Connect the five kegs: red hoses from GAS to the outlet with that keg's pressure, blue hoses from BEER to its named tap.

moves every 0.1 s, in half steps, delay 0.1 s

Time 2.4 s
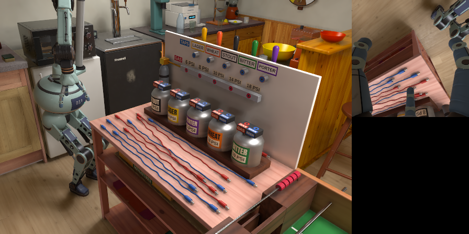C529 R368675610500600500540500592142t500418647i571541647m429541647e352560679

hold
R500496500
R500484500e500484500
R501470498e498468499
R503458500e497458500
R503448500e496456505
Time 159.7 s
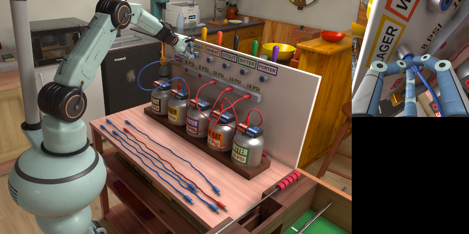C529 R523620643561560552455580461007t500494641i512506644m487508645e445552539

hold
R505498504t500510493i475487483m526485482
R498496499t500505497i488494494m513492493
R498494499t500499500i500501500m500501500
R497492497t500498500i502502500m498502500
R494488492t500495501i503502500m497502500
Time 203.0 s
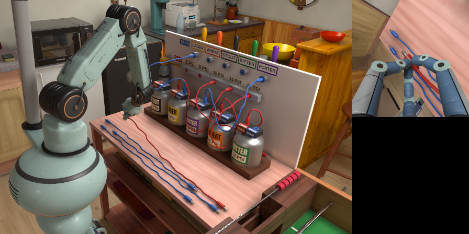C529 R442685593460578548562562452005t500493643i512504645m488502645e451554537

R519398474487484469500i485495492
R522400474486484470500t500505498m516496491
R526402475486484470500t500504498
R536408475489484470500
R546410479487482469500t500503498i486495492m515497492
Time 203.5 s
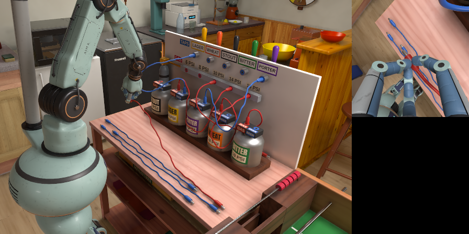C529 R448658586478591534583536458005t500494642i512505645m488502645e434532517

R560418485486482470500t500502499i487495493
R573426490487484469500
R585438498487484469500m514498493
R591448503487484469500i487496493
R596460510487484469500t500502499
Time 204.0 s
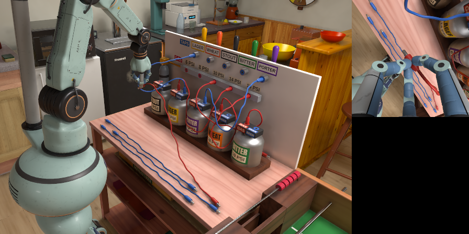C529 R468635582503598522596504472005t500494643i512505645m488502645e428527506

R601470514487484469500
R604480516487484469500i488496494
R604488519488484467500
R604498522488484467500t500501499
R601506522487484469500
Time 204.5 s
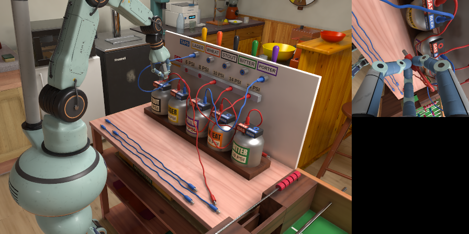C529 R493629586525596515596477486005t500494643i512505645m488502645e433530512

R600518524488484467500m514499493
R596532525488484467500t500502499i487495493m515498492
R588550526488484467500t500504499i485494492m517497491
R576566524488484467500t500504498i485494491
R556570520491486474500m518497490
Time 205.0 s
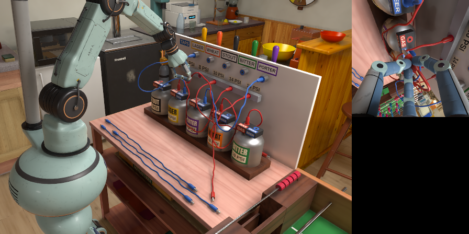C529 R519635592550586510586450504005t500494642i512505645m488502645e443539523

R537562515494490482500i486494492m514497492
R522550508497494487500i487494493m514498493
R512538505t500502499m513498493
R505522504t500499500i492497496m509501496
hold
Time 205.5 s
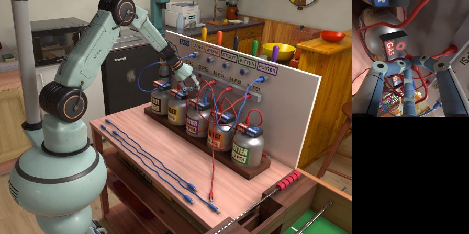C529 R529650596561578511577438513005t500494642i512505645m487502645e449548532

hold
Rt500501500i491497496m510500496
Rt500502499i490496495m511499495
hold
hold
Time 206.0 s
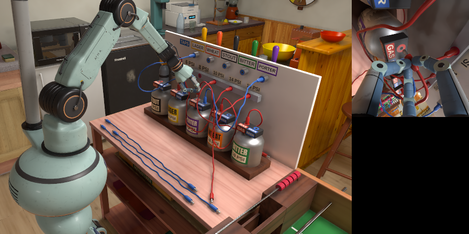C529 R529651596561578511577438513005t500493642i512505645m487502644e450549532

R499506502491500490500
R497512503481500479500
R498516506479500475500
R498516506481500476500
R499510504489500485500
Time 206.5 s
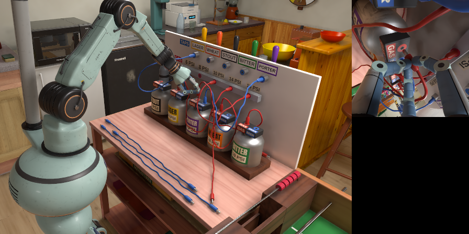C529 R529653596572570502568430522005t500494642i512505645m487501644e449554539

hold
hold
hold
hold
hold
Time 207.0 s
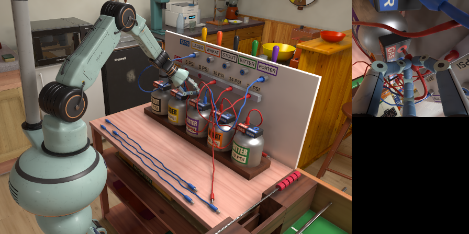C529 R529654596575567500565428524005t500494642i512505645m487501644e448554540

R498500499496500499500
R496500499
R497502500
R500504500498502499500
R500506500
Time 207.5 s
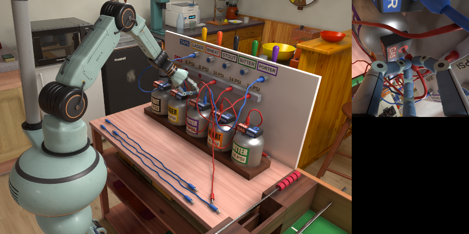C529 R528654596575566499564428525005t500494642i512505645m487501644e448555540

R500508500
R500512500t500502500i489496495m512499495
R498516499
R497518500
R498520499t500503499i488494494m514497494
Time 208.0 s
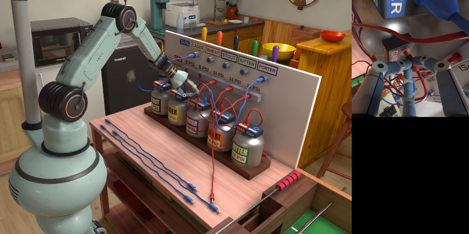C529 R528657596575566498564427525005t500495642i511506645m487502645e449556542

hold
hold
R500506500t500500501i490493495m512498495
Rt500498501i492495496m510499496
Rt500497501i494495497m509500497
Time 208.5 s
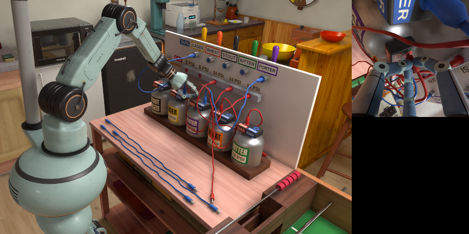C529 R528658596576565498564427525004t500496642i511507645m487503645e449557542

Rt500496502i496496498m507501498
Rt500496502i497497499m506501499
Rm505501499
R501502498t500495501i500499499m502503499
R501498498t500490502i505501501m497505500
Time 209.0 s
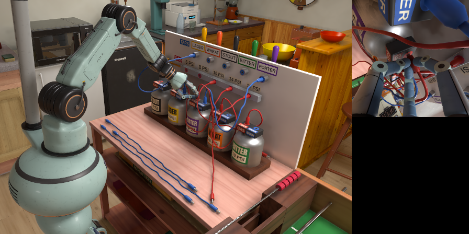C529 R527658596575566497564427525008t500491645i511508646m487504646e449557542

Rt500488502i507503501m495507501
R500498500i507503501m494507501
R500498500i504502500m495506501
R503496500501498506500
R507494498502494520500m498503500
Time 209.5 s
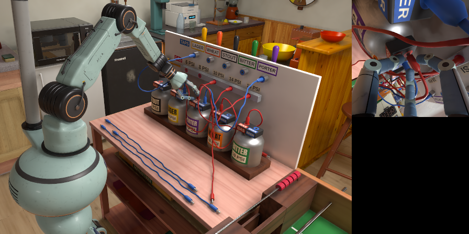C529 R528658596575566498565428525027t500479647i518511647m480511647e449556541

R511490496503492531500m499503500
R513488497505490535500m500502500
R511488499505488538500m501502500
R511486499503488537500
R513486500503490537500m502501500
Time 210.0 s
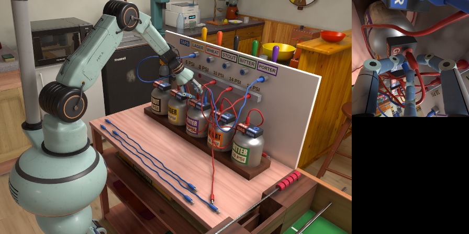C529 R529656595555583504579446529029t500478647i519511646m479512647e452553535

R513488500505490538500m503501500
R510488501505490535500
R507492501502492520500m503502500
hold
hold
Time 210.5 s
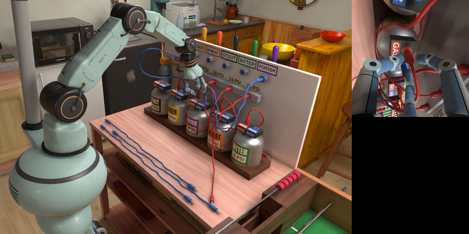C529 R532653596529595511589469534027t500478647i519511646m481509647e459555532

R500502500500500500500m502504500
R500502500m502505500
hold
Rm502505500
Rt500503500i498499500m504503500
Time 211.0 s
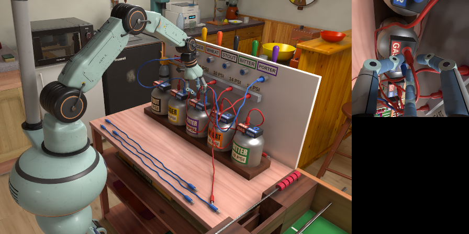C529 R532653596529595511589469534027t500478647i519511646m481510647e459555532

R502502501t500506500i496498500m505499500
R502502504m504498500
R502502504t500506500i496498500m505498500
Rt500506500i496497500m505499500
R499504502t500506500i496497500m506499500
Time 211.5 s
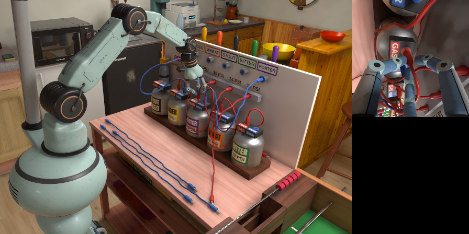C529 R532653596529595511589469534018t500484647i515509646m484507647e459555532

Rt500500499i496497500m506499500
R500504500i496498500m506499500
R500504500i496498500
R500508500t500507497i493496496m509497495
R497516500m509498495
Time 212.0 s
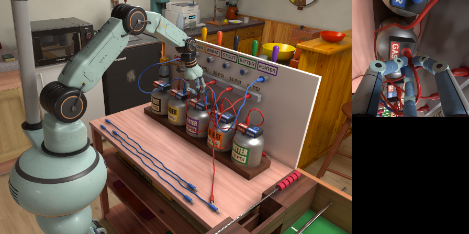C529 R532653596529595511589469534010t500486646i511506647m488504648e459555532

R497522500
R497526500
R498530499t500504499
R498534499
R498538499
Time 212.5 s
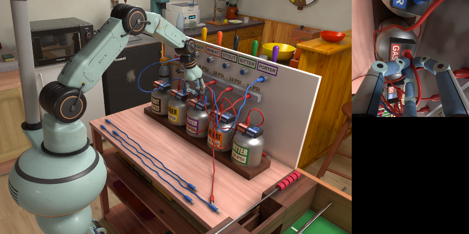C529 R531654596530595512588468534007t500491645i511508646m488505646e459555532

R498540499
R500540500
hold
hold
hold
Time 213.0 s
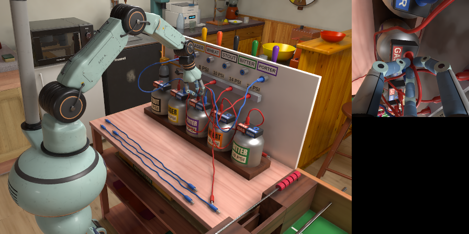C529 R531656596530594512588467534007t500491645i511508646m488506646e459556532

hold
hold
R500516500
R497500500t500498500i497497498m505498498
R497498500t500490501i504501500m496503500
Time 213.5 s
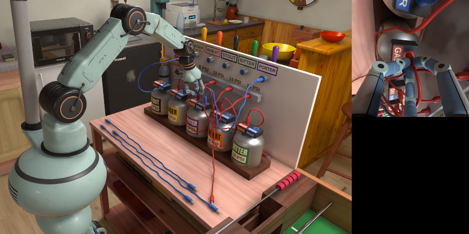C529 R530655596529595511588468534008t500491645i511508646m488506646e459555532

R497498497t500485501i510505500m490507500
R489490494t500486501i511505501m490508500
R483480489m490507501
R476470475497498503500m493506500
R471460460496496505500m496503500
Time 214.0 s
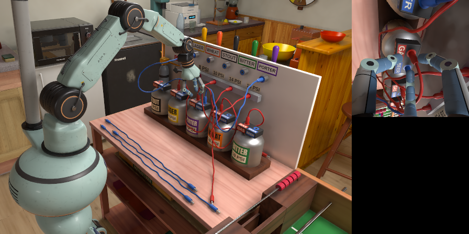C529 R527651593528595511589470535036t500474647i522512647m477514646e456551529

R465456439491492508500m500500501
R460456420487488510500m502498500
R462462408484486513500m502498500
R468468403482484516500
R473472402482482516500
